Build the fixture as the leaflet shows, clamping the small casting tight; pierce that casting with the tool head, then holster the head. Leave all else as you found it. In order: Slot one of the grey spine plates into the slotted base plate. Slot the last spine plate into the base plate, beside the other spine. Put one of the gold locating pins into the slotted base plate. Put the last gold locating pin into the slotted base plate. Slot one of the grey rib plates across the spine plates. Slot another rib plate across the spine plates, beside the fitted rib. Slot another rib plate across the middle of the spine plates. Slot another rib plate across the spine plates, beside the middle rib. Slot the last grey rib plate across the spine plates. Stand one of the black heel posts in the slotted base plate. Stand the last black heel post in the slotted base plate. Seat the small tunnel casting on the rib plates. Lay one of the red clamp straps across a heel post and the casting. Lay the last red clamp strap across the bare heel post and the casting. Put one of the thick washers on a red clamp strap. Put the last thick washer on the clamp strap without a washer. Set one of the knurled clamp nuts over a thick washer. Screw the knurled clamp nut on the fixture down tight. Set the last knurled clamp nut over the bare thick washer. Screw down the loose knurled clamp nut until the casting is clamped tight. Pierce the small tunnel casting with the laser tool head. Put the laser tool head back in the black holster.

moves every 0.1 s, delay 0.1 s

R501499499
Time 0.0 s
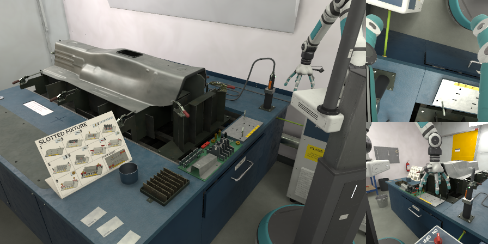C529 R687672672500600500403500477158t500410647i585472647m553573647r447573647l415472647e689534604

Ri502499499l498499499
Ri510497495l490497495
Ri519494489l481494489
Ri518494489l482494489
Ri516495489l484495489
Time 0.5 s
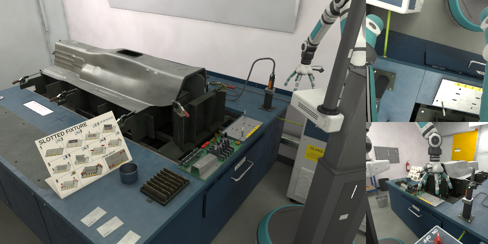C529 R687672672500600500403500477158t500410647i598468640m553573647r447573647l402468640e689534604

Ri512496491l488496491
hold
hold
hold
B500501504
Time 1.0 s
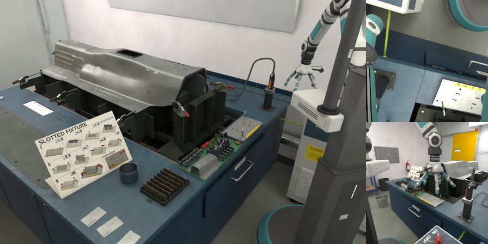C529 R687672672500600500403500477158t500410647i612463630m553573647r447573647l388463630e689534604

B502502513
B503504525
B505505538
B506507549
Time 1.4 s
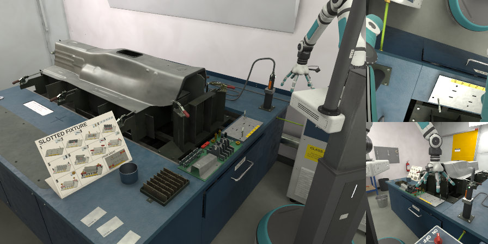C529 R679672672500600500404500472158t500410647i612464630m553573647r447573647l388463630e686534604

B507509559
B508511567
B508511572
B509512575
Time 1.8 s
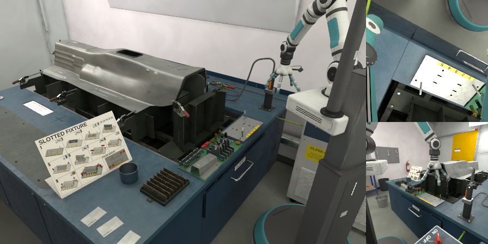C529 R650672669500600500411500455158t500410647i612464630m553573647r447573647l388463630e671534604

B509512577
B509511576
B508511572
B508510566
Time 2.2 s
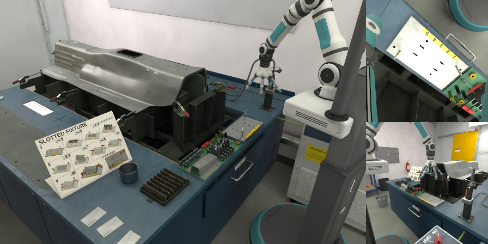C529 R617672658500600500423500436158t500410647i612464630m553573647r447573647l388464630e652534599

B507509559
B506507549
B504506538
B503504526
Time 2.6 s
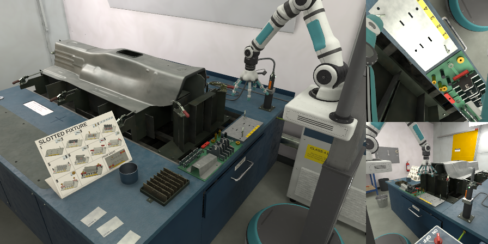C529 R594672645501600500435500424158t500410647i612464630m553573647r447573647l388464630e638534593

B501502513
hold
hold
hold
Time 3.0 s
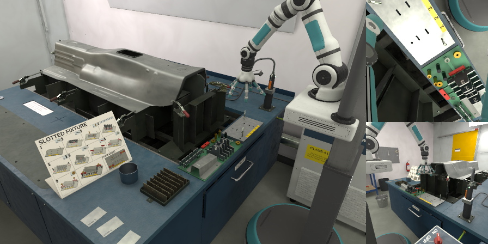C529 R590672642500600500438500422158t500410647i612464630m553573647r447573647l388463630e634534590

hold
hold
R501502500
R501509500e500509500
R501517500e500518500
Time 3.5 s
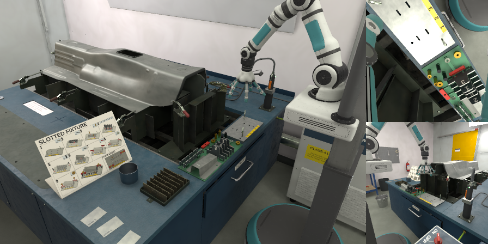C529 R590673642500600500438500422158t500410647i612464630m553573647r447573647l388463630e634535591

R502523499e499523501
R501523499e498522502
R501522499e499521502
R501520500e500520500
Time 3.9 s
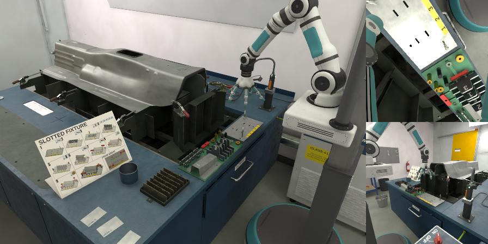C529 R590682642500600500438500422158t500410647i612464630m553573647r447573647l388464630e633542591

R501519500e500521500
R501518500e500520499
R501515500e502519498
R501508500e503513497
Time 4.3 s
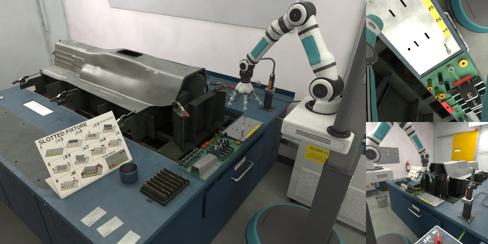C529 R590692642500600500438500422158t500410647i612464630m553573647r447573647l388464630e634553591

hold
hold
hold
hold
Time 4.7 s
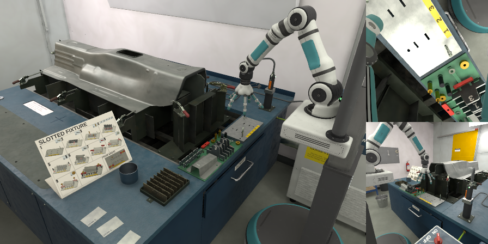C529 R590693642500600500438500422158t500410647i612464630m553573647r447573647l388464630e634555590

R507496502
R514491505
R524483511
R533476516
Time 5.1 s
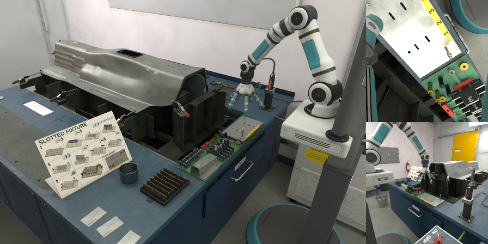C529 R593692644500600500438500422158t500410647i612464630m553573647r447573647l388464630e636554590

R538473518
R537474518500499500500
R528480514
R517487508
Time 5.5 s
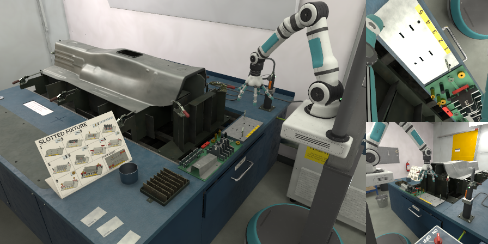C529 R609680652499600500438499421158t500410647i612464630m553573647r447573647l388464630e647549586

R508494503
hold
hold
hold
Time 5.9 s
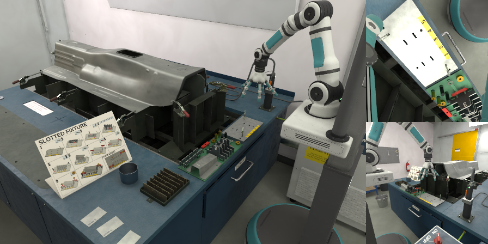C529 R612678653500600500438500421158t500410647i612464630m553573647r447573647l388464630e648548585

hold
hold
R501499499
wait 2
R496501495500502500500t500502500m499499500r501499500
R490503489500505500500t500505500m497496500r503496500
R481507480500509500500t500508500m495493500r505493500
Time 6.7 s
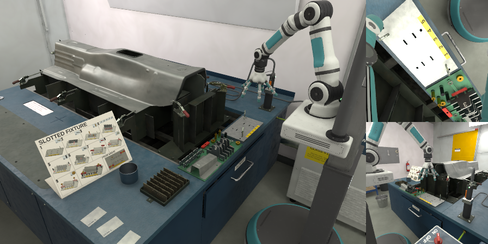C529 R611678652500600500437500423158t500412647i612464630m552572647r448572647l388464630e647548585

R472510473500513500500t500510500m494492500r506492500
R465513466500516501500t500510500m494492500r506492500
R461515462500518501500t500508500m494492500r506492500
R459515461500519501500t500506500m494491500r506491500
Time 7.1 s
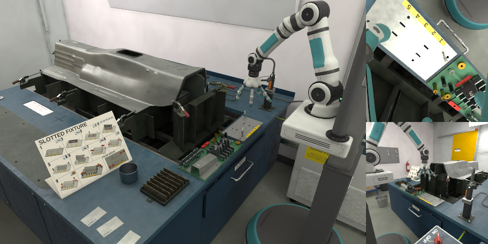C529 R597683639500600500422500437136t500424647i612463630m545562647r455562647l388463630e641549582

R459515461500519500500t500505500m494491500r506491500
R459515461500519501500t500506500m494491500r506491500
R460515461499519501500t500507500m494491500r506491500
R460514461499518501500t500508500m493491500r507491500
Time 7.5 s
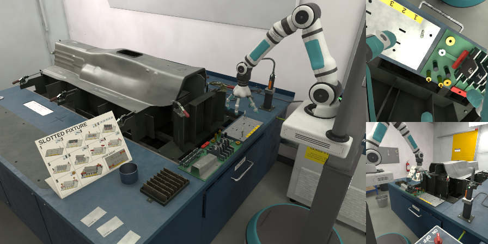C529 R581689625501600501409501459117t500430647i612463630m538552647r462552647l388463630e633551580

R460514461500518501500t500508500m493491500r507491500
R459515461500519501500t500508500m493491500r507491500
R459515462499519501500t500508500m493491500r507491500
R459515462499519501500t500508500m493491500r507491500
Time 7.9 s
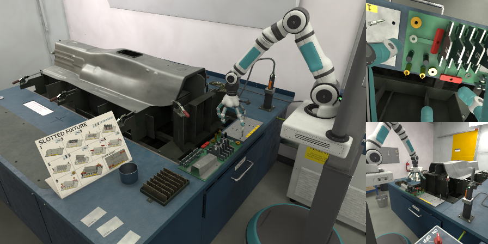C529 R563696608501600501401501486092t500440647i612463630m530542647r470542647l388463630e621555577

R460515462500518501500t500509500m493490500r507490500
R460515462500518501500t500510500m493490500r507490500
R459514462499519501500t500510500m493490500r507490500
R459514462499519501500t500511499m493490499r507490499
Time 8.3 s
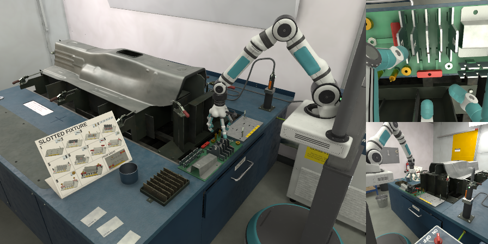C529 R545703591501600501401501514066t500452647i612463630m522530647r478530647l388463630e609563571

R460514462500519501500t500511499m493490499r507491499
R460515462500519501500t500511500m493491500r507491500
R460514462499518501500t500511500m493491500r507491500
R463513465499517502500t500511500m497496500r503496500
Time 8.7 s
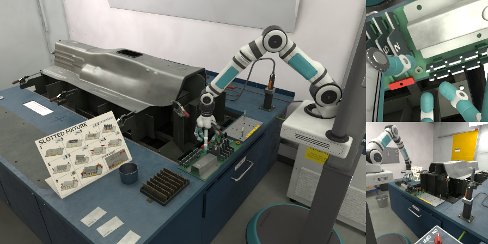C529 R525711572501600501410501545036t500467647i612463630m513518647r487518647l388463630e594576562

R468511470500515501500t500511500m497495499r503495499
R478508479500510501500t500511500
R487504487499506501500t500504499i501500499m498497499r502497499l499500499
R495501494499503501500t500511494i499501501m493490494r507490494l501501501
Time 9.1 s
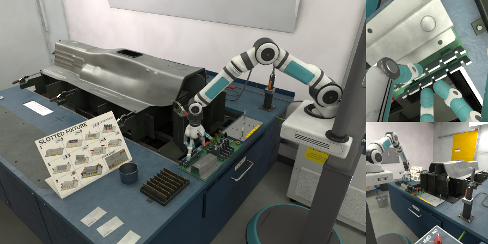C529 R512716560501600501421500561018t500481647i612463630m509513646r491513646l388464630e588584557

Rt500502500i501500499m500500501r500500501l499500499
R501499501t500501500m499500500r501500500
Rt500507496i500500499m495495496r505495496l500500499
Rt500499502i503499497m501502501r499502501l497499497
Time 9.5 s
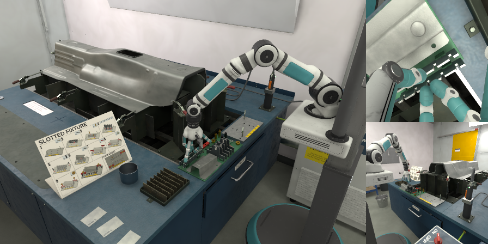C529 R511716559500600500422500562010t500485645i610464632m507510645r493510645l390464632e588585557

Rt500500501i503499497m499500500r501499500l497499497
Rt500505498i501499499m496496497r505496497l499499499
Rt500499501i503499497m501503501r499503501l497499497
R502498500i504499496m502504502r498504502l496499496
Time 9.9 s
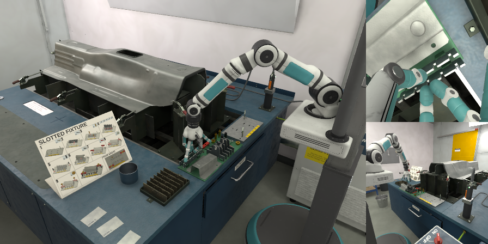C529 R511716559500600500422500562003t500490643i609465633m507507644r494507644l391465633e588585557

Ri504499496l496499496
hold
Ri503499497l498499497
R501498501
Rl498499498
R500502502l498499498
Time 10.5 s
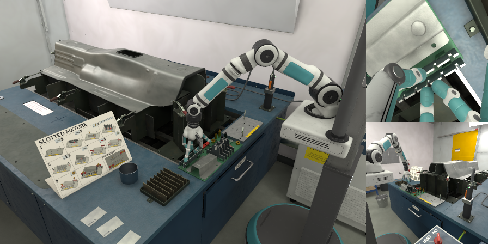C529 R512716560500600500422500562013t500485646i610464632m509512646r491512647l391465633e588585557

R499508504i504499496
R497517509l496499496
R495525512i503499497
R496528511
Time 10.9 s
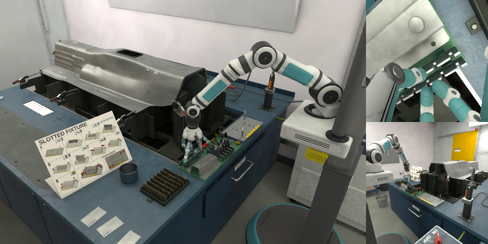C529 R510720562500600500422500562013t500485646i610464632m509512646r491512647l391465633e586588558

R499525506l498499498
R501519502i503499497
R501512500
R501506500l496499496
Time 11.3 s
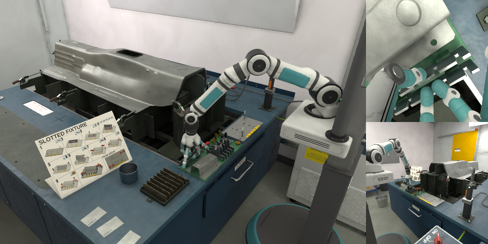C529 R509731565500600500422500562013t500485646i611464631m509512646r491512647l392465633e582597560

hold
Ri503499497
Rt500501500i502499498m499499500r501499500
Rt500504500m497496500r503496500
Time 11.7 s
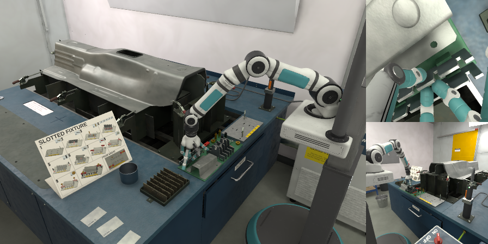C529 R509733564500600500422500562013t500485646i611464631m509512646r491512647l391465633e582598560

hold
Rt500504500m497496500r503496500
Rt500504500m496495499r504495500
Rt500501500m495494501r505494501
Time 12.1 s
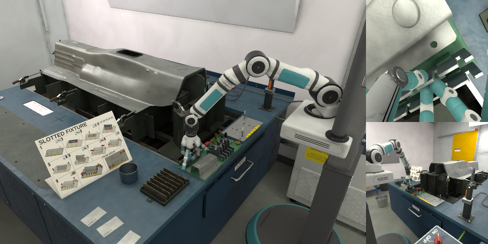C529 R509733564500600500422500562006t500489646i612464630m507509647r493509647l391465633e582598560

Rt500503498m496496498r503497497
Rt500510494i498501502m493492493r507492492l498499498
R502500500t500516489i495502504m490488487r510488487l502500501
Rt500517489i492502506m489487488r511487488l504501504
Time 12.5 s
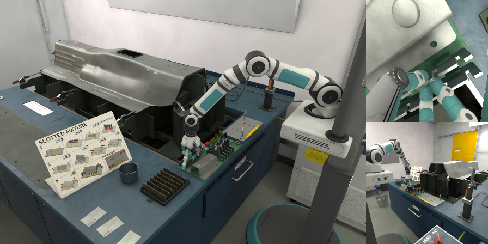C529 R509733565500600500422500562003t500490646i611464631m506507648r494507648l392465633e582598560

Ri493502506l505502504
Rt500515491i496501503r511486490l504501503
Ri498501501l504502503
Rr511486489l504501503
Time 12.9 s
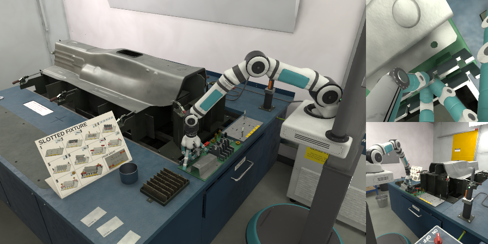C529 R509733565500600500422500562002t500491645i601467639m506507647r494507647l397466638e582598560

hold
R501498500
R501493500
R501486500
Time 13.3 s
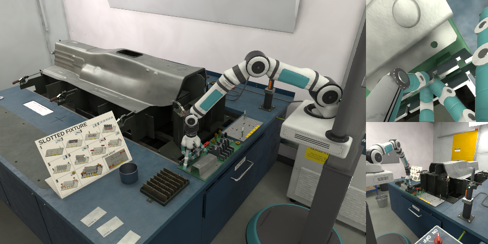C529 R509733565500600500422500562002t500491646i596469643m506507647r494507647l401468641e582597560

R501477500
R502470501
R505465505
R511466511
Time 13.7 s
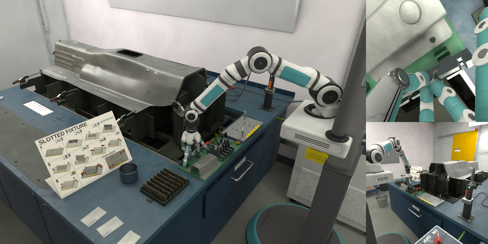C529 R509725565500600500422500562002t500491646i595469643m506507647r494507647l401468641e584592560

R522476523
R533487535
R539494542
R541495544t500516490i504498497m490488491l499500499
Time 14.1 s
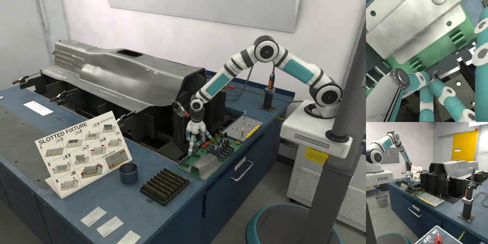C529 R518715574500600500422500562002t500491646i595469643m506507647r494507647l401468641e591581564

R542495544
R542495544
R542496544
R541496545
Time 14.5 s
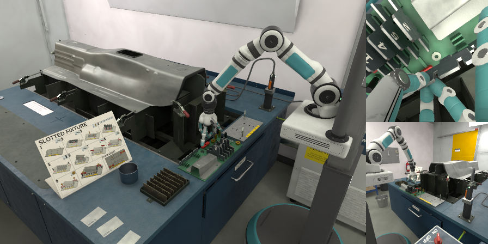C529 R535713593500600500422500562002t500492646i595469643m506507647r495507647l404469642e599573574

R541495545
R542495544
R542496544
R541496544
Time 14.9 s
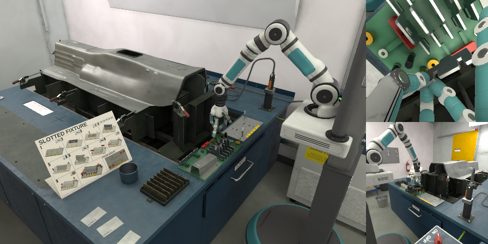C529 R553712612499600499422500562002t500492646i595469643m506507647r495507647l404469643e608568584

R541495544i504499497r512486488
R542495544
R542495544
R541496544
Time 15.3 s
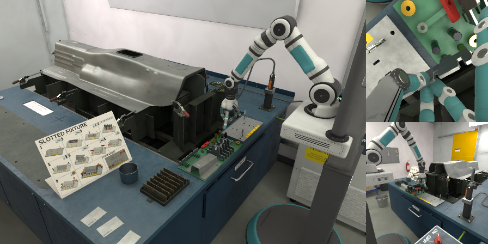C529 R570710632499600499422500562002t500492646i595469643m506507647r495507647l405469643e617565593

R540497544
R539500542
R531509533
R521520522
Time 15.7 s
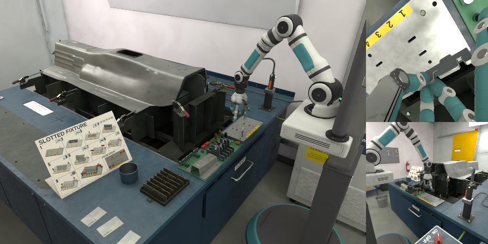C529 R588710651499600499422500562002t500492646i595469643m506507647r495507647l405469643e626566603

R511533511
R504539504
R501532500
R500520500
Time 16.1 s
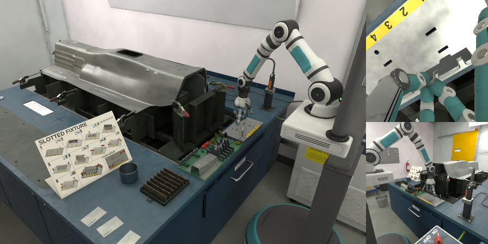C529 R593725657500600499422501562002t500492646i595469643m506507647r495507647l405469643e624577613

R501508499
hold
Rt501515490m489489491r512485488
hold
